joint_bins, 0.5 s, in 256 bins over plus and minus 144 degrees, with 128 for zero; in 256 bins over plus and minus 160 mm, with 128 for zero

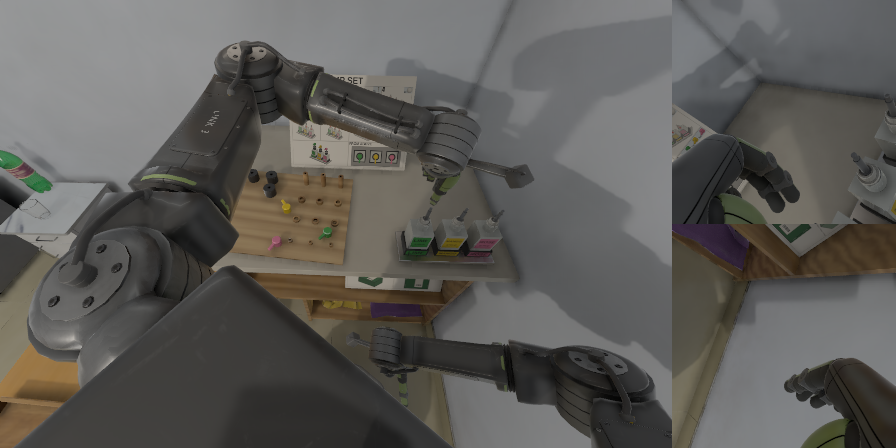R joints 57 2 -125 94 -135 95 -82, 241 -76 686, -35 -56 -75, 91 -4 -40, 96, tips 15 -12 123, 21 106 124, 4 106 125, -13 107 122, -28 104 102. L joints 97 34 -98 112 54 -81 88, 513 97 1025, 5 1 -100, -99 -10 -5, 23, tips 15 -28 125, 24 -65 125, 6 -66 125, -10 -40 66, -22 -39 59. Torso joints 458. Base. Head 37 53. Camera 82 46 1418, 47 36 -80, 61 -79 0

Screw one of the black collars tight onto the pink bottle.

128 128 128 128 128 128 128 255 128 128 128 128 128 128 128 128 128 128 128 128 128 128 128 128 128 128 128 128 128 128 59 128 128 128 128 128 128 128 128 128 128 128 128 128 128 128 128 181 149 128 128 128
